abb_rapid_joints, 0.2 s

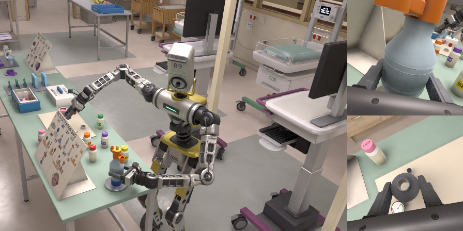R joints 60 105 -71 111 -119 48 53, 404 -571 138, 57 -34 -75, -51 -86 0, 48. L joints 30 24 -37 86 -68 46 -74, 504 -6 94, 24 -97 -9, -97 -24 0, 70. Torso joints 416. Base. Camera 1434 1037 1159, -70 -54 -46, -65 76 10
T_ROB_R: MoveAbsJ [59.7,104.7,-70.7,110.7,-119.4,48.1,53.2], vmax, fine, tool0;
T_ROB_R: g_MoveTo 47.9;
T_ROB_L: MoveAbsJ [30.1,24.5,-36.7,86.2,-68.2,46.4,-74.2], vmax, fine, tool0;
T_ROB_L: g_MoveTo 70.4;
Set_torso [416.0];
Set_base [0.0,0.0,0.0];

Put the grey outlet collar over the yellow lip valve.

T_ROB_R: MoveAbsJ [60.1,104.1,-67.7,117.7,-119.1,51.1,52.7], vmax, fine, tool0;
T_ROB_R: g_MoveTo 37.9;
T_ROB_L: MoveAbsJ [30.1,24.5,-36.7,86.2,-68.1,46.4,-74.3], vmax, fine, tool0;
T_ROB_L: g_MoveTo 60.4;
